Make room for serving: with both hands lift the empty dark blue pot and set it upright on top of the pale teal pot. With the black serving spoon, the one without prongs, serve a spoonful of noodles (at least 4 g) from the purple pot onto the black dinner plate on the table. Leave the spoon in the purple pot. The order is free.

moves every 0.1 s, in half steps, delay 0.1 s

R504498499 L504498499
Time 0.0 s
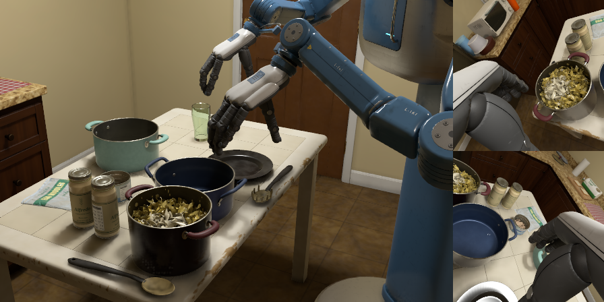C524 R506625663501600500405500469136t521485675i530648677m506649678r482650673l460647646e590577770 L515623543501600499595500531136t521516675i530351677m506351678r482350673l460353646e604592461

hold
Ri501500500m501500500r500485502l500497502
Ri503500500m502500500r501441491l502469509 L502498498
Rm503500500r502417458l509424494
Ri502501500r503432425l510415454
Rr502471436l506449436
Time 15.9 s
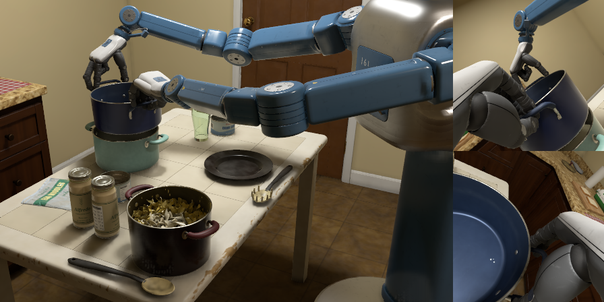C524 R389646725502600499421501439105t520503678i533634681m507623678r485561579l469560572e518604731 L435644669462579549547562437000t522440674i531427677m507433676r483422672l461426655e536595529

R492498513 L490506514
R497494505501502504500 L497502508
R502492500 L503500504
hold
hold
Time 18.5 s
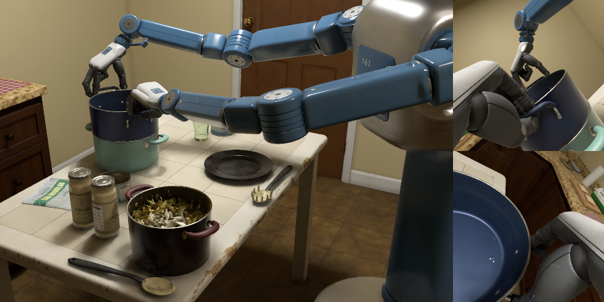C524 R387654728499600501420499439105t521502678i533635681m508623678r485561579l469560572e517605729 L433654671460577550545564437000t522439674i531426677m507432676r483421672l461425655e537602537

Rt501520501i498494501m502492499 Lt502484494i499510496m500503498r500501500l501500500
Rt501500500i500501500m500499500 L506500499t501500500i501500500m500501500r500501500l500501500
Rt500499500m500501500 L506498499t500501500m500499500r500499500l500499500
R506498497 L508496497i500500499
R506496497t501501501i500501500m500501500 L508494497t500500499i500500499m500499499r500499500l500498500
Rt501500501m500501500 L507492495t500501500i500499500m500498500r500499499
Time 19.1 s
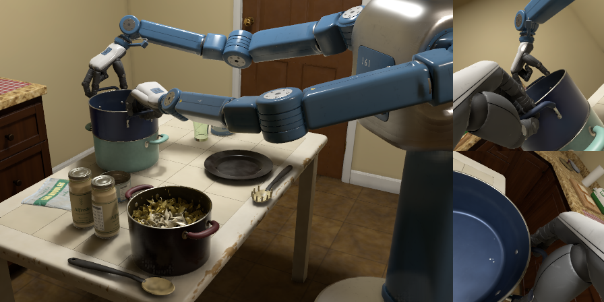C524 R387654728498600501420499440110t520499678i533636681m507624678r485561579l469560572e517606729 L433654671461577550546563438000t523441674i531425678m507431676r483419672l460425655e537602536

Rt501496501i500502500m500506500r500500501l500500501 L507492495t500505500i500496500m500495500r500495499l500496500
Rt501490499i500508498m501514500r500499502l500499502 L507492495t499511502i500491501m500491501r500493499l501489500
R506488497t501489498i500510497m502516500r501497508l501497507 L507490493t499515502i499487500m500481502r500491499l501485500
R506478499t500493498i500509497m501512499r501498505l501495507 L507492495t499516502i499487500m499481501r500487501l500487500
R506464499m501508500r501496506l501498507 L509490495i499491500m499486501r500491501l500489500
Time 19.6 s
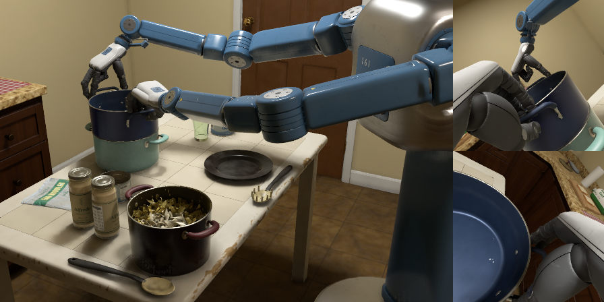C524 R387654727498600501420499440130t522490677i533643679m508638678r486559583l469558575e518606730 L433652670461578550546563438013t522451675i531415678m507419677r483411671l461413655e537601535

R506450499m500504500r500497505 L513486492r500497501
R506440499i501506498l501501504 L514478488t500501500
R504436497r500500503 L518470483r500502500
R506446497r500501502 L521464479
R506460497l500500501 L523462476
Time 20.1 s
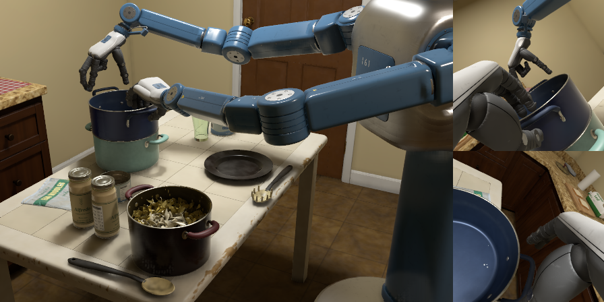C524 R387641728497600501420498440136t521487676i533644678m509646678r486555591l470556583e516601730 L435648667461577550546563438034t521462676i530406678m506406678r483404672l461403655e537601530

R504474499r499501502 L520468483
L516478487
Ri500503499 L511486492
Ri500502499
R506496497i500501500 L506496499
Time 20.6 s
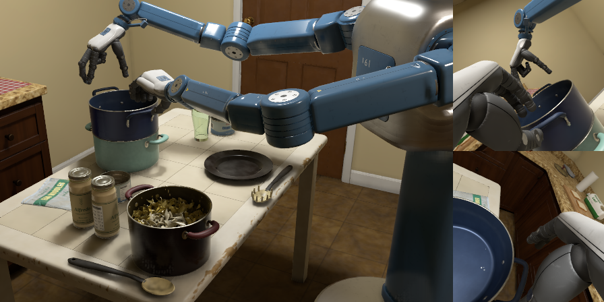C524 R387635728498600501420499440136t521487676i534645678m509646678r486557594l469556584e515599730 L439641663461577550546563438034t521461676i530406678m506406678r483405672l461403655e538599523

hold
hold
hold
hold
R508494497
R509492495 L506496501
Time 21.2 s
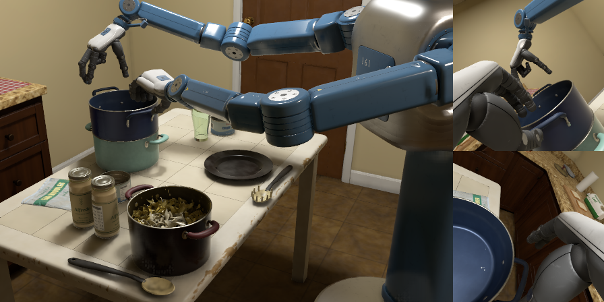C524 R387635728498600501420499440136t521487676i534646678m509646678r486557594l469556584e516599730 L439641663461577550546563438034t521461676i530406678m506406678r483405672l461403655e538598522

R508494497
hold
hold
hold
R506496485t500505501i500498500m500497500 L510496486
